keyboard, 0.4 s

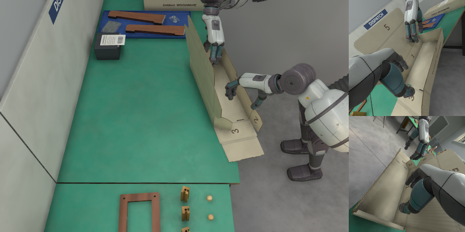R 145 859 954, -20 98 -5, 18 -1 -98, 69, tips 21 13 153, 30 103 155, 5 103 155. L 260 860 713, -14 99 4, 84 14 -53, 69, tips 22 -14 153, 30 -102 155, 6 -103 154. Base. Camera 1790, 0 80 59, 100 0 0

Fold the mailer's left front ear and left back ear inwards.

R> a1 f11 s15 z18 thumb 0 -10 0 index 0 11 0 middle 0 10 0
